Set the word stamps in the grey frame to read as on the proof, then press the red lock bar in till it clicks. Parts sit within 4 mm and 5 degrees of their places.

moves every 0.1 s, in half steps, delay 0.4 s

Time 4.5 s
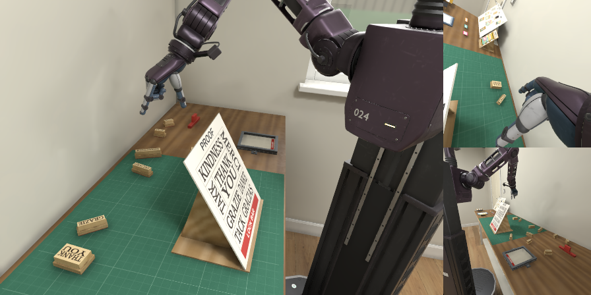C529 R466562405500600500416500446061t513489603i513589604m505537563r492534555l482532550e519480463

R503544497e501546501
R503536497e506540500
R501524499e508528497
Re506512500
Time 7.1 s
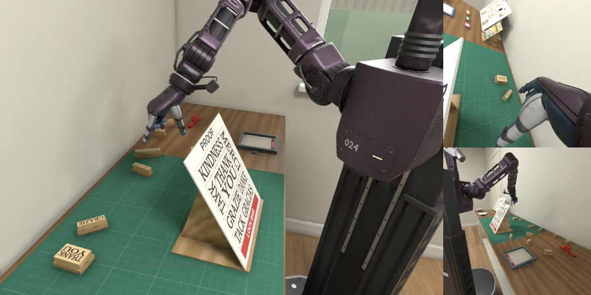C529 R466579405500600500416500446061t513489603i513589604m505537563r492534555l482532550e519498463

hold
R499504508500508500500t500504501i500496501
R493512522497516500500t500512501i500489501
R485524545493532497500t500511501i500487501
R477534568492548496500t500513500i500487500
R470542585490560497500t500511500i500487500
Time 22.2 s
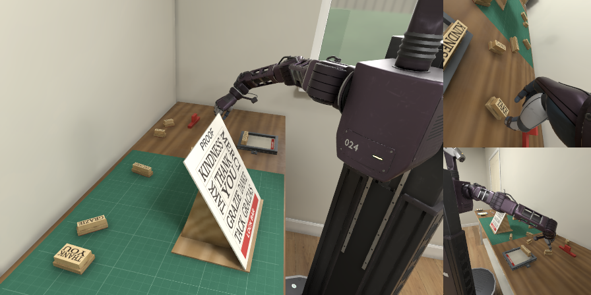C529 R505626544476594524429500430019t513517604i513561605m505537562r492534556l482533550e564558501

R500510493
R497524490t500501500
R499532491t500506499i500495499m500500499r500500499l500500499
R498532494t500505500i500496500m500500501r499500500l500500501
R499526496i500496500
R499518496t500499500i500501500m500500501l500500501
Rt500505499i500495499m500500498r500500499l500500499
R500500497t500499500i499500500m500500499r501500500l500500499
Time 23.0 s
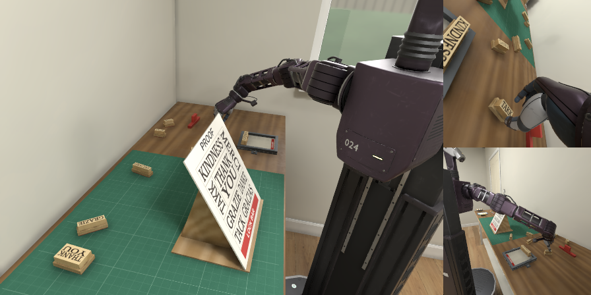C529 R505630543476594524429500430018t513518604i513561605m505537562r492534556l482533550e564561501

Rt500504500i500496500r501500499
Ri500498501m500500501r501500500l500500501
Ri500496500r499500500
Rt500503500i500496500r499500500
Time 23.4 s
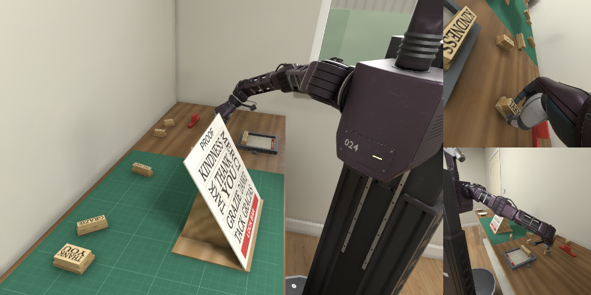C529 R505634543476594524429500430012t513522604i513558605m505537562r491534556l482533550e562564500

Rt500503500i500495500
Rt500503500i500499500
Ri501497499l501500499
Rt500505499i501495498m500500498r500500498l501500498
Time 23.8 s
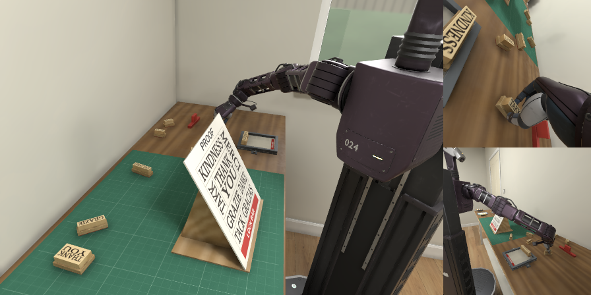C529 R505634544476594524429500430007t513525604i513554605m506536562r492534555l482533550e562564500

Rm500500497
Rt501506498i501493498r500500497l500500498
Rm500500497l500500498
Rm500500497r500500498
Rr500500498l501500498
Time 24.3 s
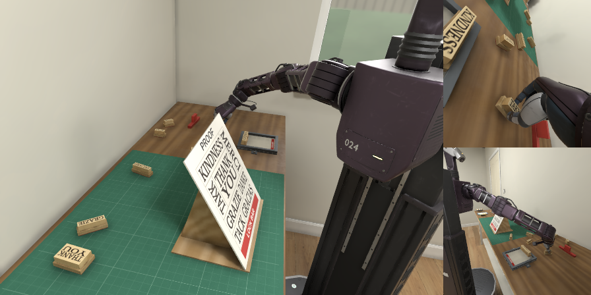C529 R505634544476594524429500430005t513526605i513552605m506537561r491534554l482533549e562564500

hold
hold
R499492496i500494499m500500499r500501499l500501499
R499486496
R500474497
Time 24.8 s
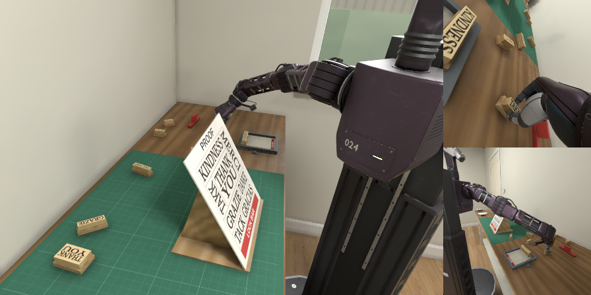C529 R505634544476594524429500430005t513526604i513551605m506537557r491534551l482533547e562564500

R504462495
R510444486500496500500
R520434473500490500500e549450507
R541448454500480500500
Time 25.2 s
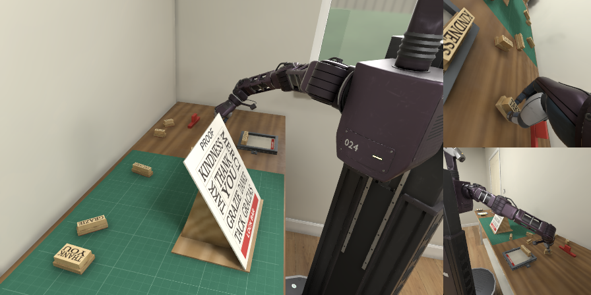C529 R505632543476594524429500430005t513526604i513552606m506537556r491534550l482534545e562563500

R560472436500470500500
R574490418500462500500
R581496411498458501500
R583500407498456501500
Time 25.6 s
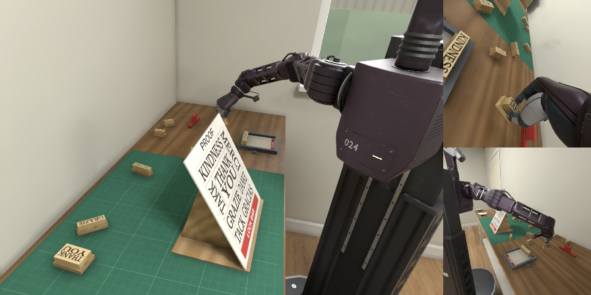C529 R507622541475594524432500427005t513526604i513551606m506537556r492534550l482534545e569555502

R583504409499458498500
R573510416499462498500e531450488
R561514430497468500500e504444495
R543520450497476500500e490460500
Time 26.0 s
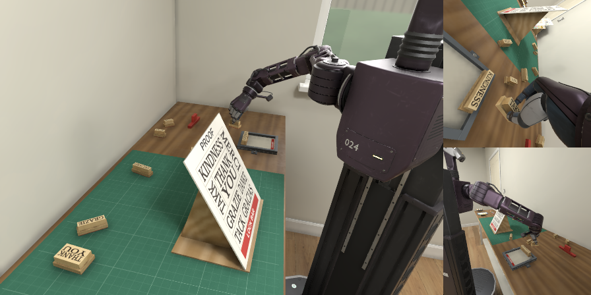C529 R522619525470594517452500412005t513526604i513551606m506537556r492534550l482534545e585548500

R529522468498484501500
R516516484500492500500
hold
R499500496
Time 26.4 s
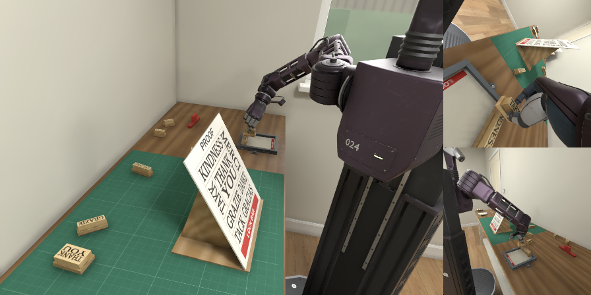C529 R535621510467594509474500403005t513526604i513551606m506537556r492534550l482534545e593539497

hold
hold
hold
R504510502496498501500
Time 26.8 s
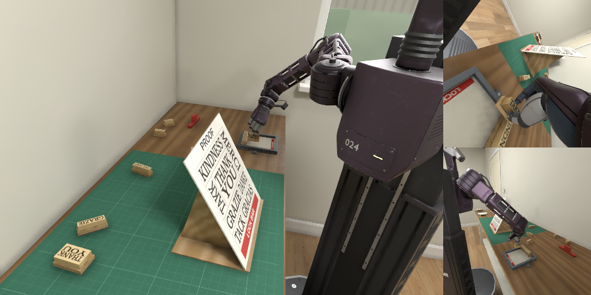C529 R538624507466594508479500402005t513526604i513551606m506537556r492534550l482534545e593538497

R507520503492498503500e492526506
R504526502493498505500e487526506
R502522499e483514507
R500518497
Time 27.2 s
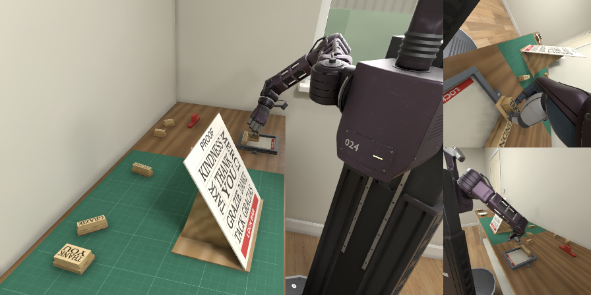C529 R538624507466594507479500402005t513526604i513551606m506537556r492534550l482534545e593538497

R500514497502500499500
R497512495
R494512495
R493510493
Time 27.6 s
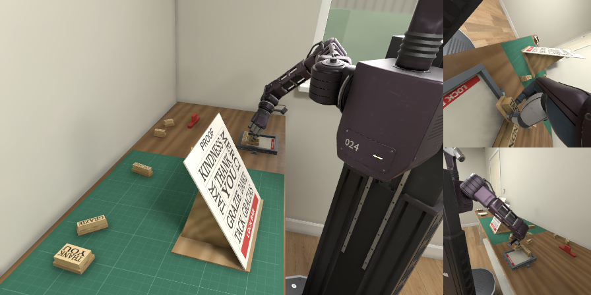C529 R538629508464593503480496402005t513526604i513551606m506537556r492534550l482534545e591542498

R494506495t500504499i501495498
Rt500501500i500498500
Rt500499500i500501500
Rt500497500i499504500
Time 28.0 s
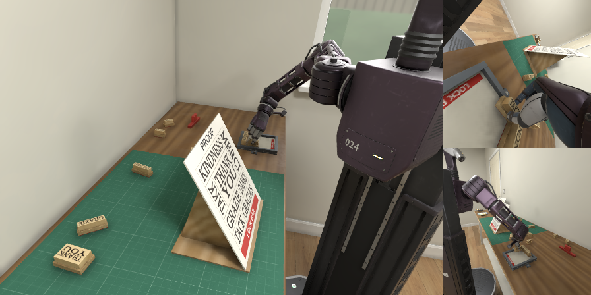C529 R538632507464593503480496402005t513526604i513551606m506537556r492534550l482534545e590543498

hold
hold
Rt500501500i500502500m500500502r500500501l500500501
Rt500501500m500501503r500500502
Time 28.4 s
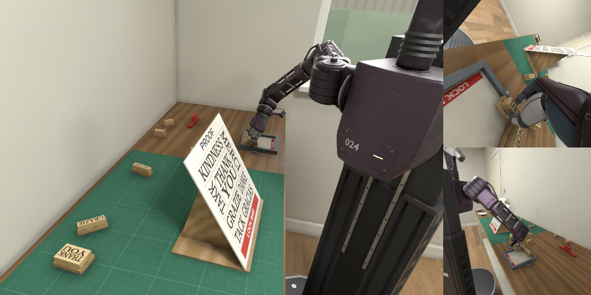C529 R537632507464593504480496402007t513525604i513552606m506537556r492534550l482534545e589544499

hold
Rt500499500m499501503r500500502l500500501
Rl500500501
Rr500500502l500500501
Rm500500501l500500501
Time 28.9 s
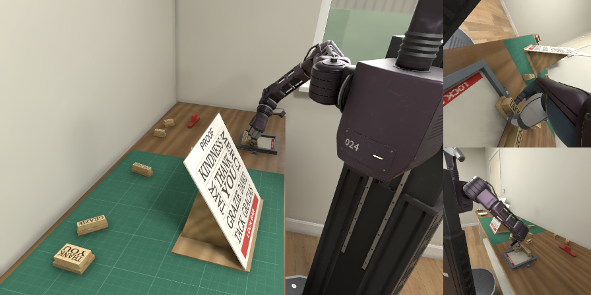C529 R537632507464593504480496402010t513524604i513556605m506537558r492534551l482534546e589544499

Rr500500502l500500501
R499496498m500500501l500500501
R499490498
R500478497r500500501l501500501
R500468497m500499501
R497466490499502498500t500488500i500512500e496464498
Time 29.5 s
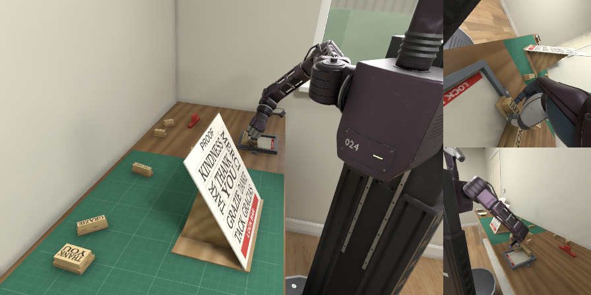C529 R537632507464593504480496402011t513523604i513556606m505537561r492534554l481534548e589544499

R492472479499506496500t500476500i500523500l500499501e483456500
R482480457499514491500t500472500i500528499e476452500
R469486432497522485500i500519499
R460490408495530479500
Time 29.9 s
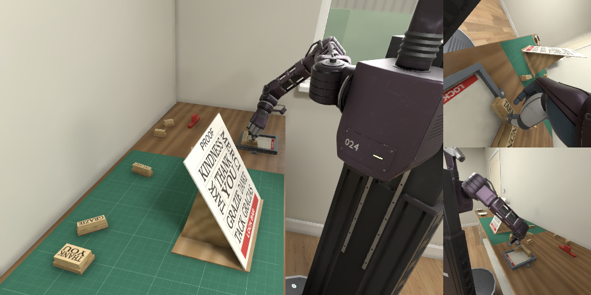C529 R537628507464593504480496402011t513523604i513556606m505537562r492534555l482534549e590541498

R455494395494534477500
R452496387493536476500
R451498385490536475500
R456502396489534478500
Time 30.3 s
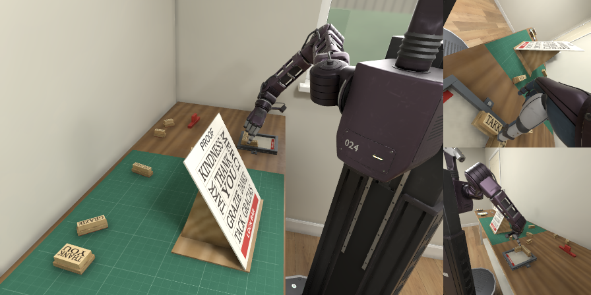C529 R533624498472596506469497405053t513494605i513585605m505537562r492534555l482533550e586531498

R461504407489530481500
R472506429492524486500
R480506451493516490500
R488504472
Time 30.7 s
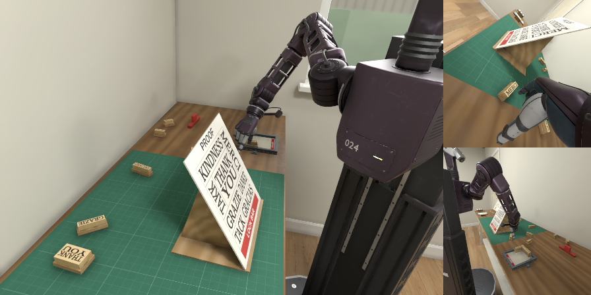C529 R524624477490599505447499415055t513493604i513585605m505537562r492534555l482533550e574524498

hold
R498500494500500500500
R500500497
hold
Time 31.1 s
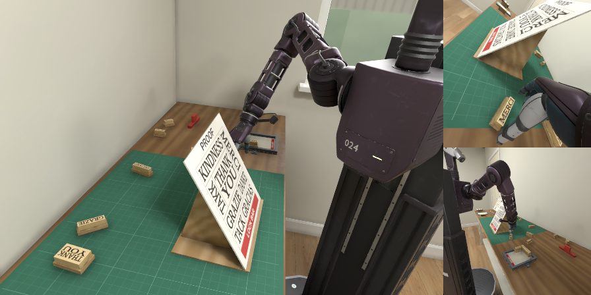C529 R519625464500600501435500424055t513493604i513585605m505537562r492534555l482533550e564525499

hold
hold
R499500498
hold
R499500498
R499500498
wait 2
R498514497
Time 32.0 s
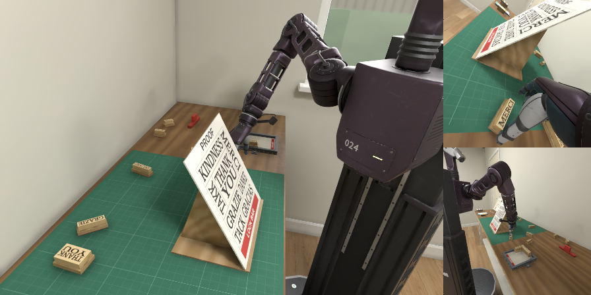C529 R519626464500600500435500424055t513493604i513585605m505537562r492534555l482533550e563525499

R496526498t500501500i500499500
R496534498t500506501i500494501m500500499r500500499l501500499
R497532500t500504500i500496500m500500501r500499500l501500500
R499526498t500504501i500496501m501500500
R500518497t500505501i500495501m500500498r500500498l500500499
R499510496t500501500i500499500m500501500r500501500l500500501
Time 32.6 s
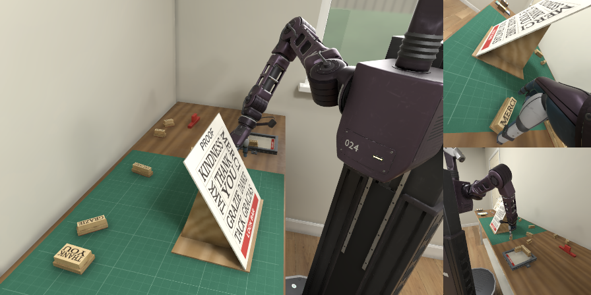C529 R518629464500600500435500424054t513494605i513584605m505537562r492534555l482533550e562528500

Rt500504500i500495500m500500499r500501499l500500499
R499500498m500500498r500500498l500500498
Rt500500499i500499499m500500501r500500501l500500501
Rt500498500i500501500l500500501
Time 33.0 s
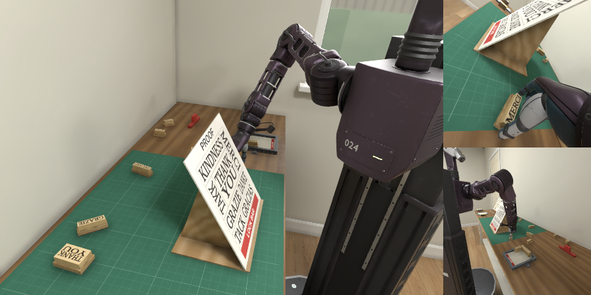C529 R518634464500600500435500424045t513500606i513578606m505537561r492534554l482533549e561533501

Rt500503500i500497500m500500501r500500501l500500501
Rt500506500i500494500m500500497r500500497l500500498
Rm500500497r500500497l501500498
Rm500500497l501500498
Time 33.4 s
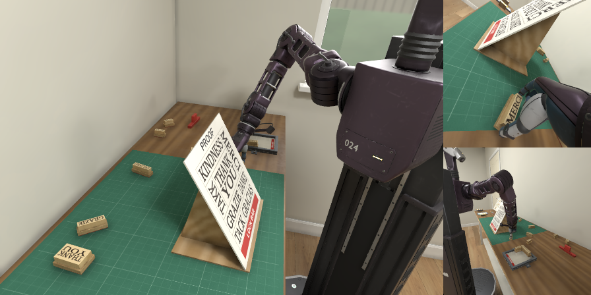C529 R518634464500600500435500424043t513501605i513576606m505537561r492534554l482533549e561534501

Rt500506500i501494500m500500497r500500498l501500498
Rr500500498
Rm500500498
hold
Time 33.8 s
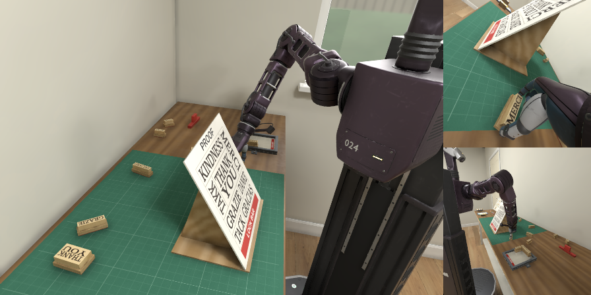C529 R518634464500600500435500424042t513502605i513575605m505537559r492534553l482533548e561534501

R500496497
R500490497
R500480497
R499470498
R502454503500496500500
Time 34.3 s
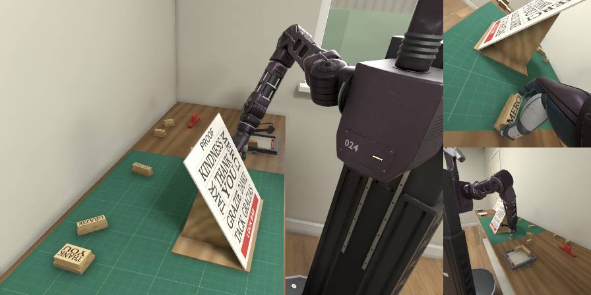C529 R518634464500600500435500424041t513502604i513575605m505537556r492534551l483533546e561534501

R505438514500488500500
R510442532500470500500
R518464553500450500500
R524484576500432500500e484486494
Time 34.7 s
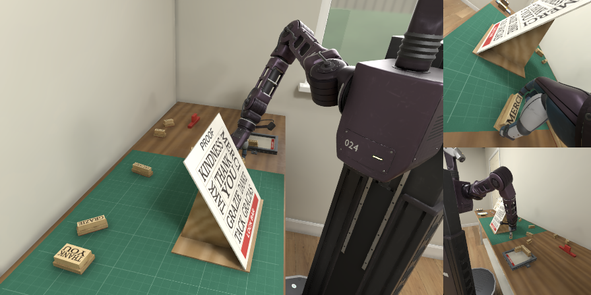C529 R518630464500600500435500424041t513502604i513575605m505537556r492534551l483533546e561530500

R529492590500420500500e481506501
R531496596500414500500
R531496596500412500500
R531498596502412499500
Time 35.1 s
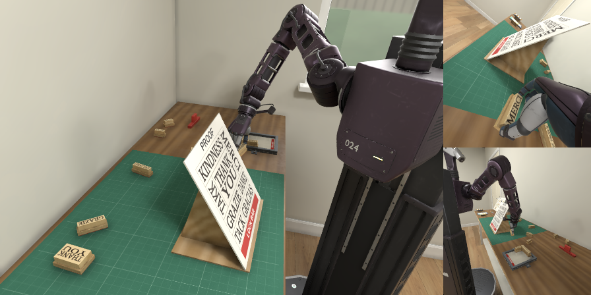C529 R521620472500600500455500411041t513502604i513575605m505537556r492534551l483533546e561519497

R532500597502412499500
R532502597502412499500
R531502598502412499500e453524496
R531504596502412499500t501507500i499494500r500501499l500501499e443520492
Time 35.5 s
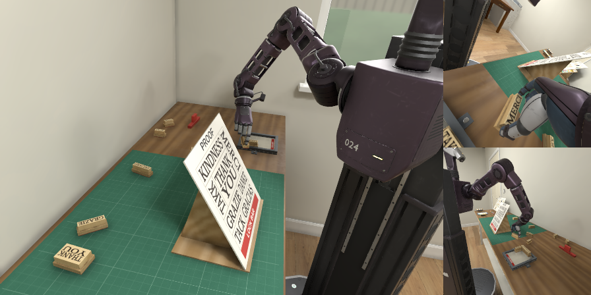C529 R527619491499600499511500401041t513502604i513575605m505537556r492534551l483533546e557521497

R531508596502412499500e442516487
R529510590500416500500e453516489
R525512578501428502500
R520516559501442502500
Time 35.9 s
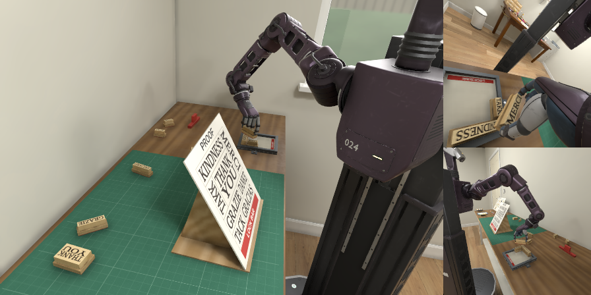C529 R533619510500600499564500423041t513502604i513575605m505537556r492534551l483533546e550525497

R513522540503460500500
R508520521503478500500
hold
R500502500
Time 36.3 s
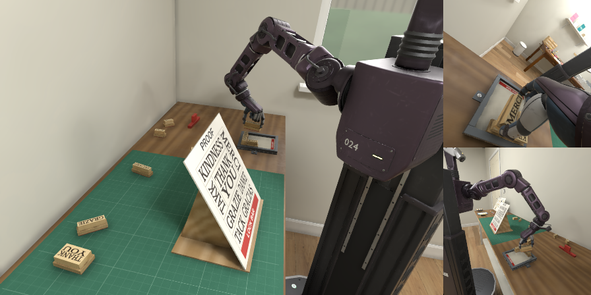C529 R539621527500600499594500465041t514502604i512575605m505537556r492535550l482534545e541528496

hold
Rt499506501
hold
hold
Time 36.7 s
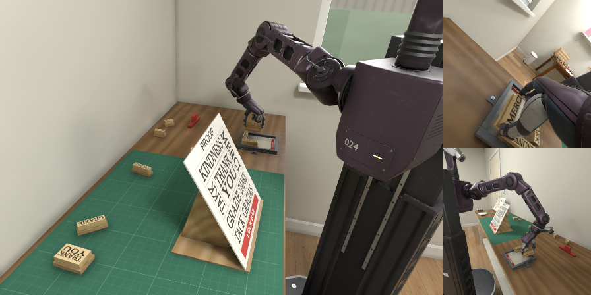C529 R540624531500600500598500478041t514502604i512575605m505537556r492535550l482534545e539531496

hold
hold
hold
hold
R502498496
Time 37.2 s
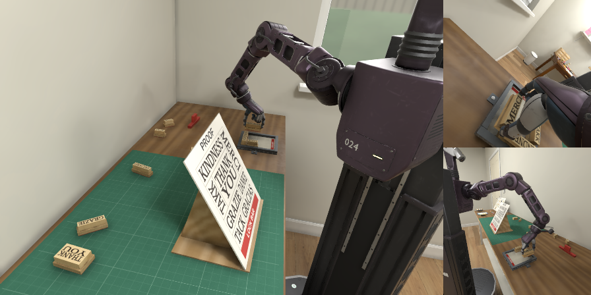C529 R540624531499600500598500478041t513502605i512575605m505537556r492535550l482534545e539531496

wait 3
R500510497502496499500
R502522496
R502526496500496497500
R500522497
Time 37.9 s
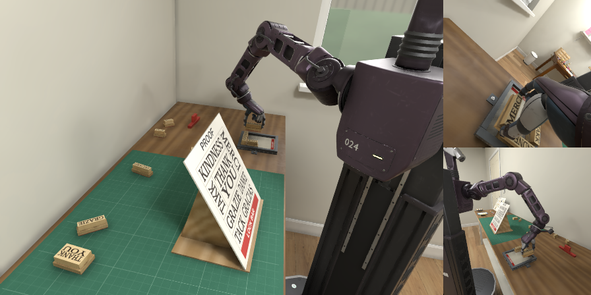C529 R541624531499600500598500478041t513502605i512575605m505537556r492535550l482534545e540531496

R500516497
R499514496
R498512497
R496512498
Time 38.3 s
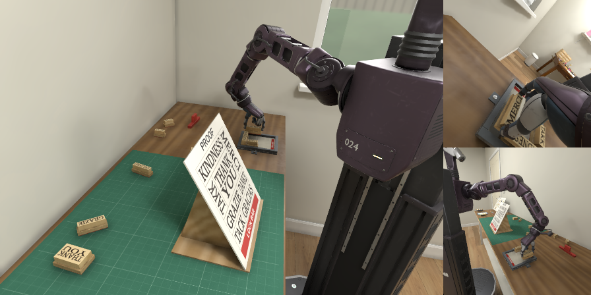C529 R541628531501600500598499481041t513502605i512575605m505537556r492535550l482534545e538533496

R494508499
R496506498
R498502497
hold
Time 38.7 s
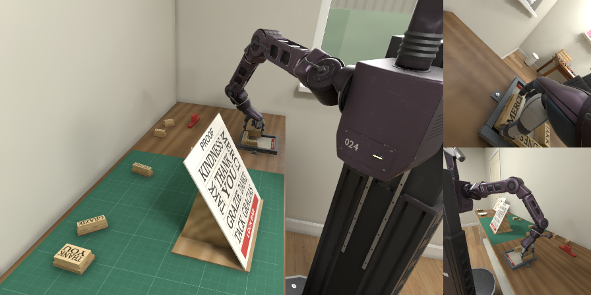C529 R541631531501600500598499481041t513502605i512575605m505537556r492535550l482534545e536536495

hold
Rt500503500i501497500
Rt501500500i500499500
Rt500498500i500502500
Rt500497500i500503500
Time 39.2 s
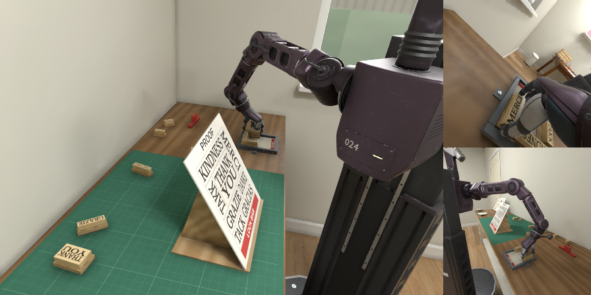C529 R540633531501600500598499481042t513502605i512575605m505537556r492535550l482534545e535538495

hold
Rt500499500i500503500m500500501r500500501l500500501
Rt500501500m500500503r500499502
Rt500501500m500500505r500499504
Rr500499504l500500501
Rm500500503r499500503l500500501
Rr500500502l500500501
Rm500500501l500500501
Rr500500501l500500501
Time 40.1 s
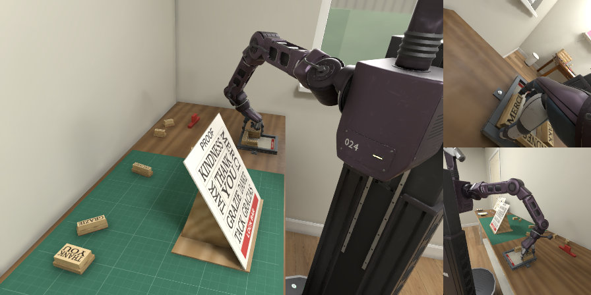C529 R540633531501600500598499481046t513499605i512580605m505537559r492534552l482534546e535538495

R500496497l500500501
R500490497l500499503
R500484497
R499474496
R500464497
R500448497
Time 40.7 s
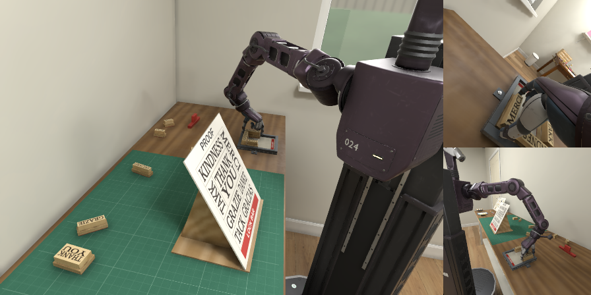C529 R540633531501600500598499481046t513499605i512580605m505537562r492534555l482534548e535538495

R500434497
R500428497
R500430497
R499456496
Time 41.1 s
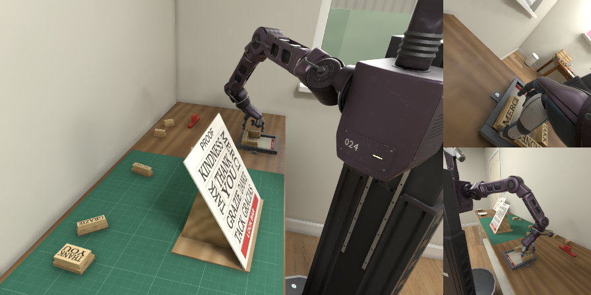C529 R540628531501600500598499481046t513499605i512580605m505537562r492534556l482533550e537534495

R498482497
hold
hold
hold
